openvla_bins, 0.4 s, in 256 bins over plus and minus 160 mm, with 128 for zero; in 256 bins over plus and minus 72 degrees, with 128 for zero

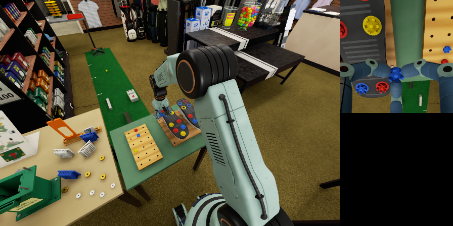R -54 16 787, -1 66 75, -100 -7 6, 18, tips 0 -18 131, 15 8 132, -14 8 131. Base. Camera 773, 0 -66 -76

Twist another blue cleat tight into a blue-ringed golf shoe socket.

201 88 157 128 113 111 7 128 128 128 128 128 128 128 128 128 128 128 128
